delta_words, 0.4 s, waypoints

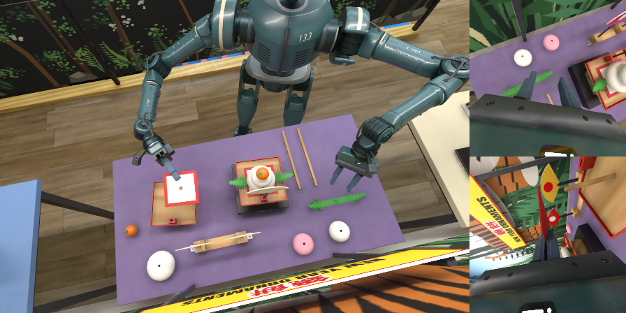R -218 813 234, 60 15 -79, -9 99 12, 3. L 326 801 202, -25 82 -52, -90 0 43, 44. Base. Camera 1020, -2 94 35, 100 3 0

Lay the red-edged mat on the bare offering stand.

R left 44 down 20 near 26 tipaway 1 cw 4 tipleft 1 open 2 L right 0 B500500500
